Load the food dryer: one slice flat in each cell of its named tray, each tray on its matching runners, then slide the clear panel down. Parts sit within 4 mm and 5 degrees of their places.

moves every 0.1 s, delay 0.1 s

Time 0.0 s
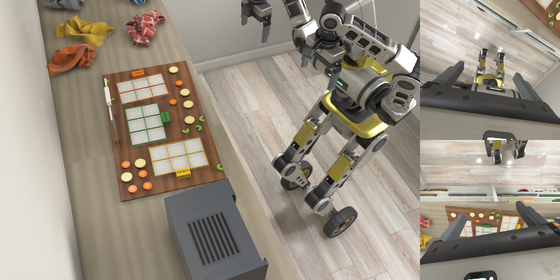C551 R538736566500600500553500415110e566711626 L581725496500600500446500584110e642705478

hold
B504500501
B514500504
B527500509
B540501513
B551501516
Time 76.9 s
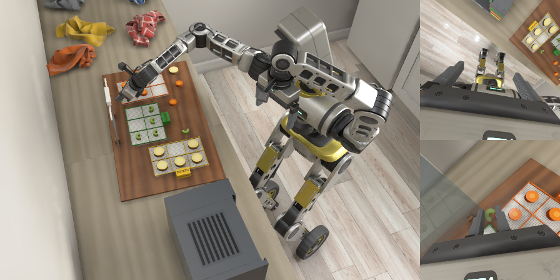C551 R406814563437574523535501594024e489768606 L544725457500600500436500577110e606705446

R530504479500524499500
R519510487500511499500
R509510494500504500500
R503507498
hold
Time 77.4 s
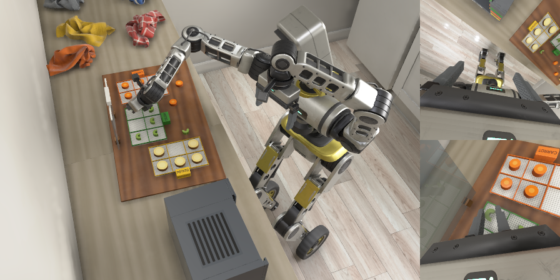C551 R418816555447574541562501579024e482763594 L544725457500600500436500577110e606705446

hold
hold
R500511499
R501520499
R501517499
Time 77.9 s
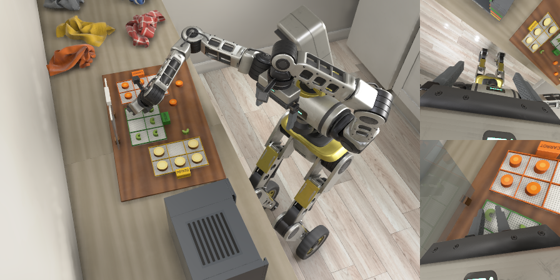C551 R418820555447574541562501579024e482764594 L544725457500600500436500577110e606705446

R500509499500500500510
R500503500500501500509
hold
hold
R500498500
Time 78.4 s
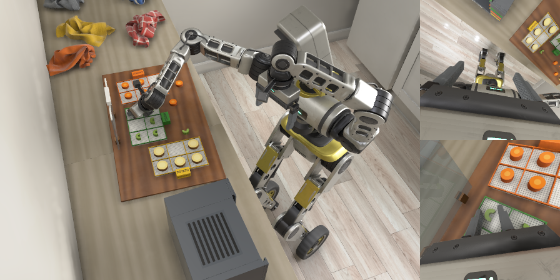C551 R418824554447574542562501578033e481765593 L544725457500600500436500577110e606705446

R500489500
R502480500498497498503
R512478501493489489500
R522481504488482479500
R530490506486478474500
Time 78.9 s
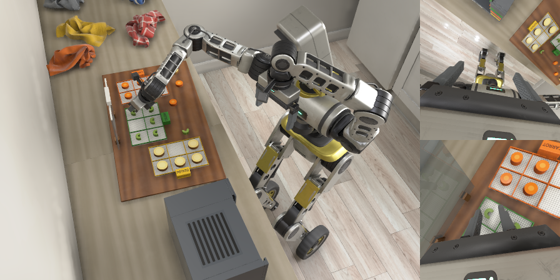C551 R422816555452582530553500585036e484764598 L544725456500600500436500577110e606705446

R533500507488477474500
R528507506492483480500
R519509504496490488500
R510509503499496494500
R503506501
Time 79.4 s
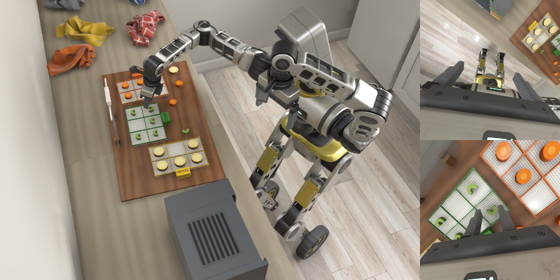C551 R435817558479598505525501597036e493768610 L544725457500600500436500577110e606705446

R500503500
hold
hold
R499511500
R500520499
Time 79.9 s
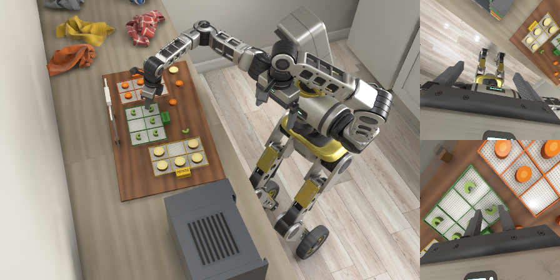C551 R436819558480598505525500597036e493769610 L544725457500600500436500577110e606705446

R500517499
R500507500500500500496
R500502500
R500501500500500500496
R500500500
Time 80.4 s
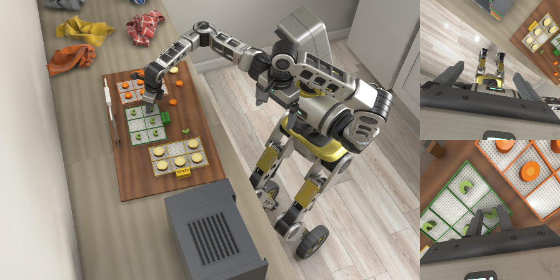C551 R436825558480598505525500597028e493769610 L544725457500600500436500577110e606705446

R500500500500500500496
hold
R500498500
R500490500500502500496
R500482500500506500496
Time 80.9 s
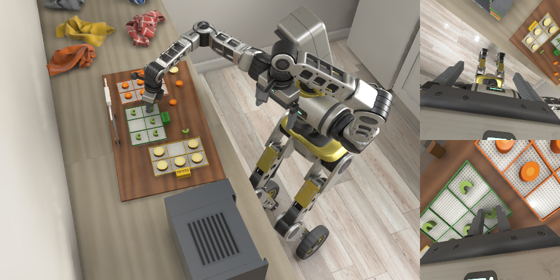C551 R436824558480598506526500597027e493769610 L544725457500600500436500577110e606705446

R500485501500519500500
R501492502500532500500
R501496502500539500500e493491489
R501497502500541500500
R501496501500542500500
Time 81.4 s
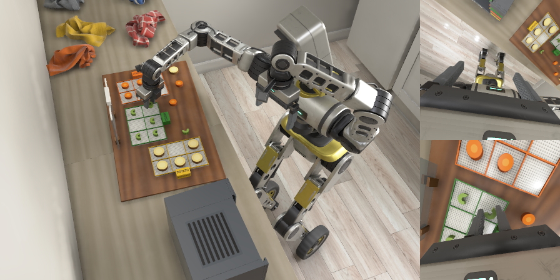C551 R436818558485598514569500572026e490767607 L544725457500600500436500577110e606705446

R502497501501542500500
R502496501501542500500
R502496501500542500500
R502497501500542500500
R502496500500542500500e496494492
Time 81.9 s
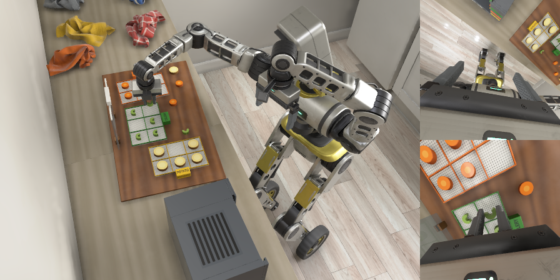C551 R437816559500598521600500500026e486764601 L544725457500600500436500577110e606705446

R502497499500542500500
R501496499500542500500
R500498500500542500500
R499498499500542501500
R499500499500542501500
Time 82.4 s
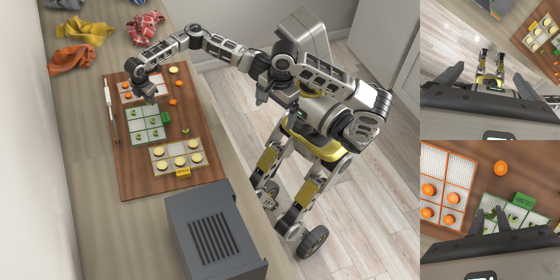C551 R437814559515598515570500428026e484763597 L544725457500600500436500577110e606705446

R499502499500541500500e501498501
R499503499500541500500
R499503498500538500500
R499506498499529500500
R499507499500519500500
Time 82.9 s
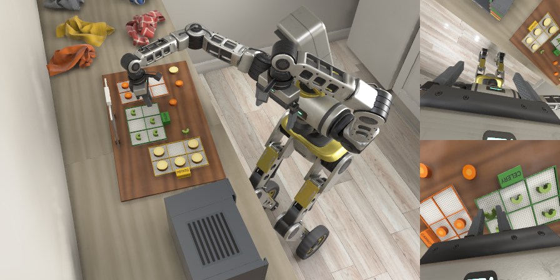C551 R437816558521598501503500400026e485763598 L544725457500600500436500577110e606705446

R500506500500510500500
R500504500
R500503500
hold
hold
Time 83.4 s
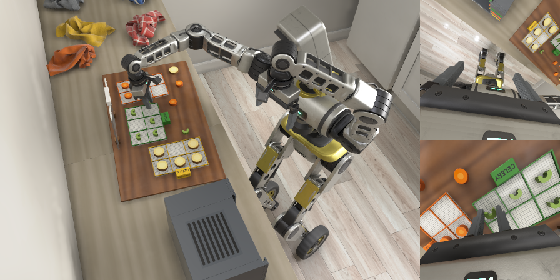C551 R437818558521598498490500401026e485765600 L544725457500600500436500577110e606705446

hold
R501510500
R501519499500501500500
R501517500
R500509500500500500510
R500503500500500500507
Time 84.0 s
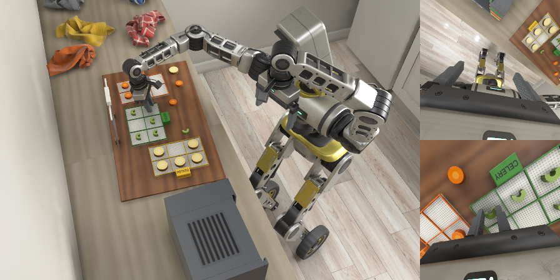C551 R437823557521598498489500401026e485766600 L544725457500600500436500577110e606705446

hold
hold
R500498500
R500490500
R503481501
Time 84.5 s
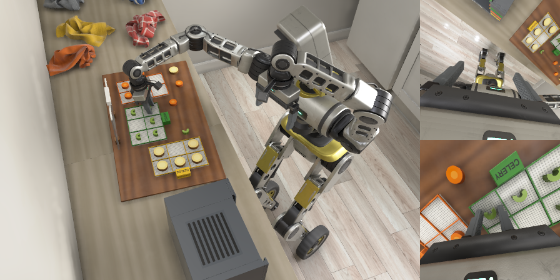C551 R437824557521598498489500401033e485766600 L544725457500600500436500577110e606705446

R516477507500503500500
R531478514500507500507
R542488520500510500500
R546500521500510500500
R536508516500507499500
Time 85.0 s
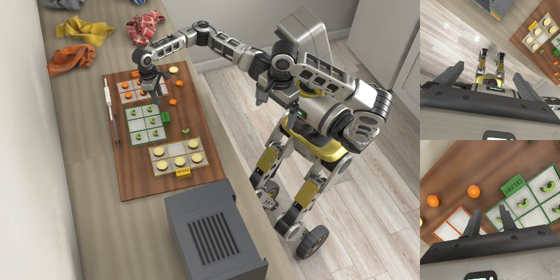C551 R449815563520598496480500402040e493769611 L544725457500600500436500577110e606705446

R522511510500504499500
R510509504
R503506501
hold
hold
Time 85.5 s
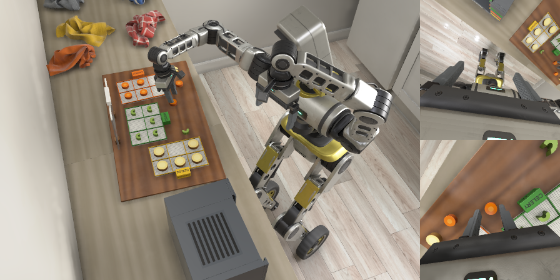C551 R460819567520598494473500404040e502774619 L544725457500600500436500577110e606705446

R500500500
hold
R500502500
R500511500
R500519500
R500517500
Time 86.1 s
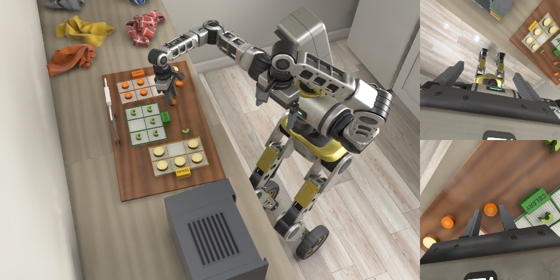C551 R460821567520598494473500404040e502774619 L544725457500600500436500577110e606705446

R500510500500500500488
hold
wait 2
R500500499
R499491500
R498481502
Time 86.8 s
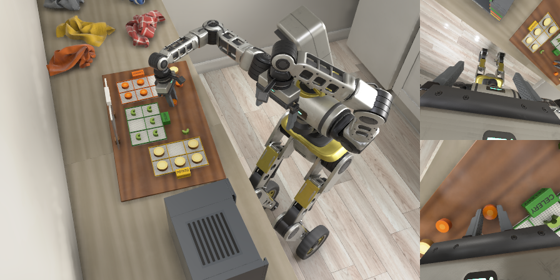C551 R460826567520598494473500404031e502775619 L544725457500600500436500577110e606705446

R489474513
R479474525
R471484535
R468496539
R475505531501500500500
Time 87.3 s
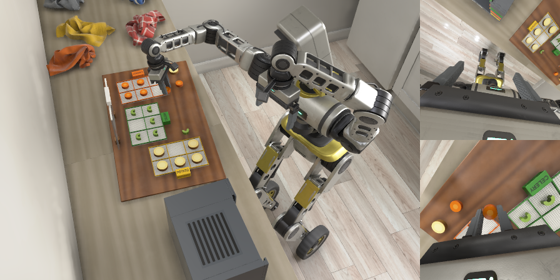C551 R452815577520598494473500404031e501773618 L544725457500600500436500577110e606705446

R484509520
R492509509
R497506503
R500503500
hold
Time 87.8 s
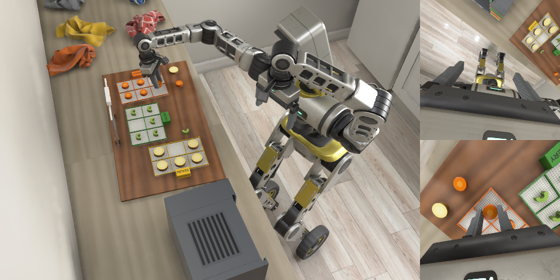C551 R444818587520598494473500404031e499773617 L544725457500600500436500577110e606705446

hold
hold
R501511499
R501520499
R500517500
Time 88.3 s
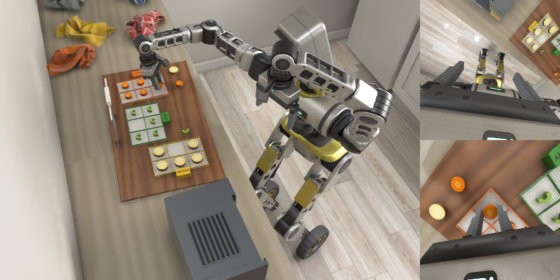C551 R444821587520598495473501404031e499773617 L544725457500600500436500577110e606705446

R500509500500500500506
hold
hold
hold
R500498499
R500491500
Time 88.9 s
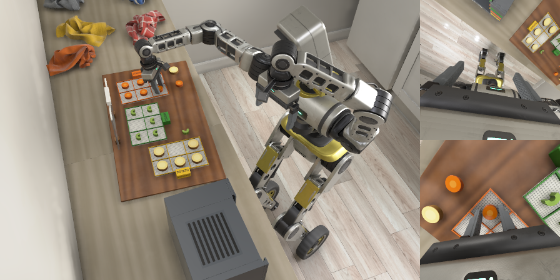C551 R444825587520598495473501404037e500773617 L544725457500600500436500577110e606705446

R502482501
R514477506
R528478513500500500503
R539488518
R543500520
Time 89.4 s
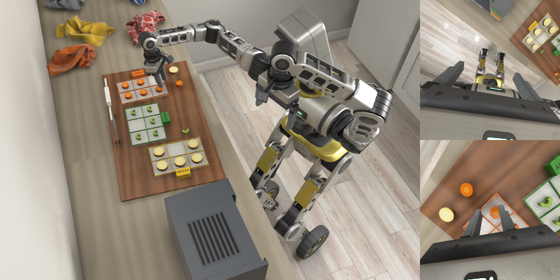C551 R450816589520598495473500404040e505775621 L544725457500600500436500577110e606705446

R534508515e533506518
R520510509e522499511
R509509504e512496506
R503506501e504497502
R500503500e501496501
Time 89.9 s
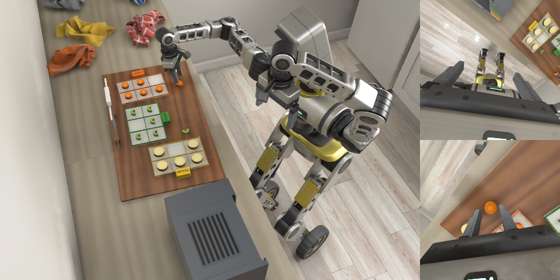C551 R465818596520598495473500404040e519777629 L544725457500600500436500577110e606705446

Re500499500
hold
hold
R500511500e501495501
R500520500e503492502
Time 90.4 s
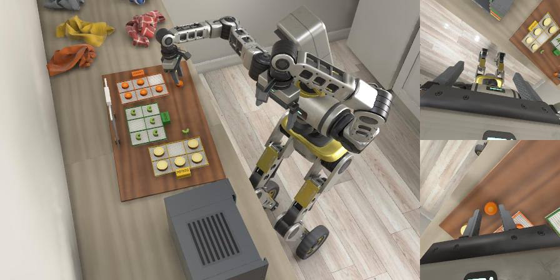C551 R465819596520598495473500404040e519777629 L544725457500600500436500577110e606705446

R500517500
R500509500499500500488
hold
R500501500
hold
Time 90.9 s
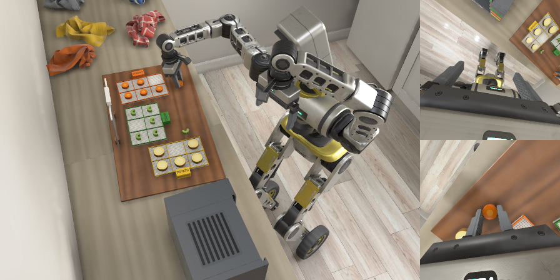C551 R465826596520598494473500404031e520775630 L544725457500600500436500577110e606705446

R500499500
R500490500
R497479500
R482474504
R465476510
R452486513
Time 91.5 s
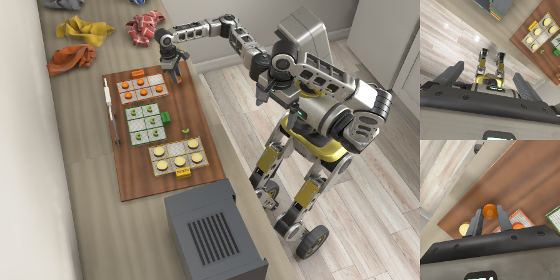C551 R462818597520598494473499404031e517774629 L544725457500600500436500577110e606705446

R447496514
R458505511501500501500
R474510507
R488509504
R496506502
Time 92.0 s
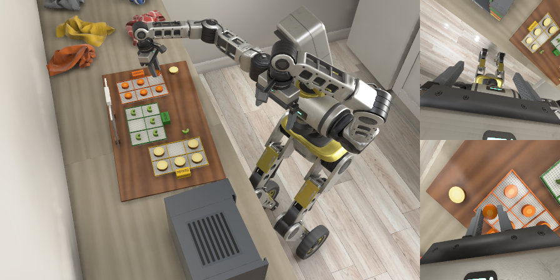C551 R440817603520598494473500404031e500772617 L544725457500600500436500577110e606705446

R499503500
hold
hold
hold
R500510499
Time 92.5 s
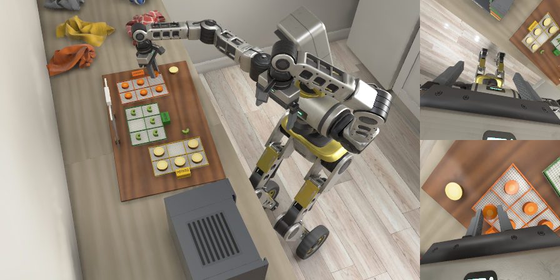C551 R439818603520598494473500404031e499772617 L544725457500600500436500577110e606705446

R500520498
R501517499
R501508500500500500510
R500503500500500500506
hold
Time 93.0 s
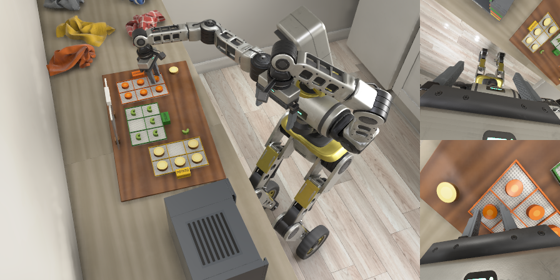C551 R439825603520598494473500404041e499772617 L544725457500600500436500577110e606705446

hold
R500498500
R500489500
R502481502500499501500
R513478511501494505500
